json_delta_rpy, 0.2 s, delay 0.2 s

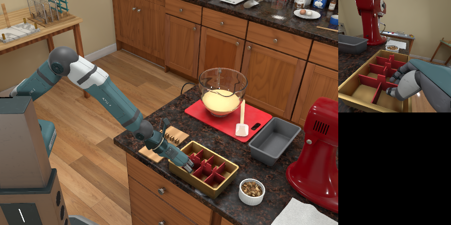R -72 -648 953, 35 -41 -84, -78 -63 -2, 16, tips 15 31 124, 21 62 126, 4 62 124. Base. Camera -1018 -535 1915, 80 -3 -60, -4 -100 1

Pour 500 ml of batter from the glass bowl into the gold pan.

{"arm": {"grip": 0.15}}
